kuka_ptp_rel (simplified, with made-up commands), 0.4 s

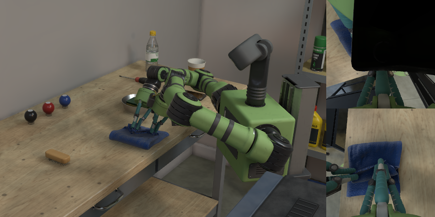R joints -29 80 45 131 104 -65 -42, 411 -265 47, 46 51 -72, 88 -33 33, 10. L joints 113 -16 -89 89 94 -76 64, 345 -227 47, 26 -24 -94, -69 -73 -1, 6. Torso joints 602. Camera 738 1475 894, -22 -89 -40, -97 23 4

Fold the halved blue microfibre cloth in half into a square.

R: PTP_REL {A1 -0.02, A2 0.07, A3 -0.01, A4 -0.03, A5 -0.02, A6 -0.04, A7 -0.02}
R: GRIP(33.1)
L: PTP_REL {A1 -0.01, A2 -0.10, A3 0.05, A4 -0.30, A5 0.29, A6 -0.21, A7 -0.21}
L: GRIP(34.6)
